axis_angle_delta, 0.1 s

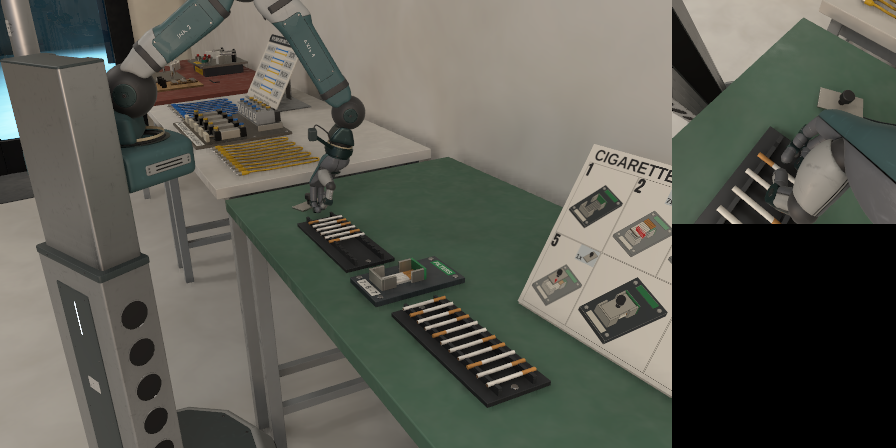R 322 -289 40, -47 -36 -80, 26 82 -52, 4, tips 18 34 106, 18 61 108, 6 44 74. Base. Camera -685 -1253 590, 68 62 -38, 66 -75 -6

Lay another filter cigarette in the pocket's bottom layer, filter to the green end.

position: -0.1 -0.1 -0.2; thumb: 0.0 0.0 0.0; index: 0.0 0.0 0.0; middle: 0.0 0.0 0.0
base: 0.0 0.0 0.0
